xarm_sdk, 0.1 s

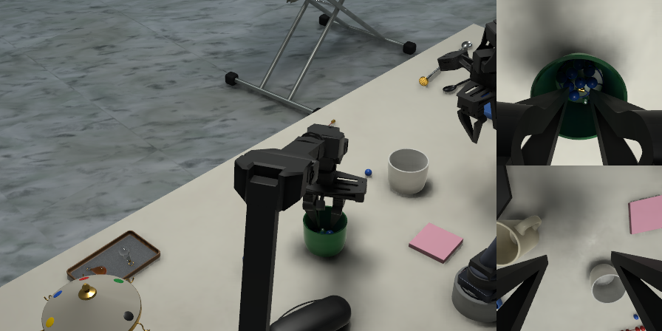R 193 -217 172, -4 1 -100, -4 100 2, 66. L 290 112 59, -1 -1 -100, 82 58 -1, 21. Camera -512 868 1047, 64 -47 -61, -62 -79 -5
right.set_servo_cartesian([192.9, -217.5, 171.9, 179.1, -2.2, -177.8])
right.set_gripper_position(850)
left.set_servo_cartesian([290.1, 111.6, 58.5, -179.3, 0.4, 125.3])
left.set_gripper_position(274)

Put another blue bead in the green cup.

right.set_servo_cartesian([193.0, -217.4, 171.7, 179.1, -2.2, -177.9])
left.set_servo_cartesian([298.0, 102.0, 92.1, -179.3, 3.9, 125.5])
